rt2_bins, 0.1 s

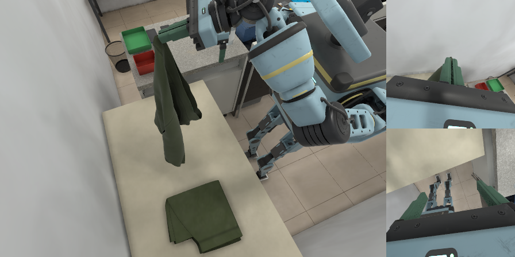R 373 -219 443, 0 0 -100, 0 -100 0, 110. L 601 29 736, 90 -25 -34, -24 -97 9, 2. Base. Camera 627 455 1041, -9 -47 -88, -97 24 -3

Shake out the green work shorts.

0 128 128 128 128 128 128 0 128 128 128 128 128 128 245 128 128 128
